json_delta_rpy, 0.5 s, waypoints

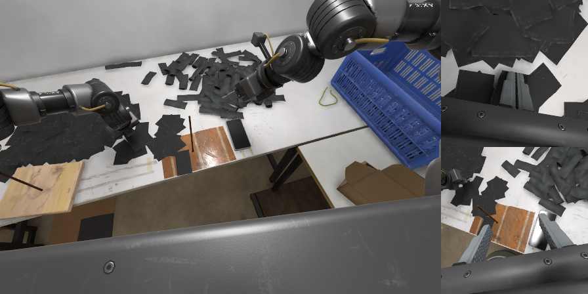R 519 -105 292, 46 45 -76, 62 -78 -9, 76. L 620 338 36, 39 27 -88, 63 -78 4, 1. Base. Camera 118 -8 665, 51 -6 -86, -12 -99 0

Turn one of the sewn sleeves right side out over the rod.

{"right": {"position": {"x": 4.6, "y": 65.0, "z": 36.8}, "rotation": {"roll": 13.3, "pitch": 31.8, "yaw": -8.3}, "grip": 0.13}, "left": {"position": {"x": -20.9, "y": -52.9, "z": 93.3}, "rotation": {"roll": -3.4, "pitch": -17.8, "yaw": -26.8}, "grip": 0.00}}
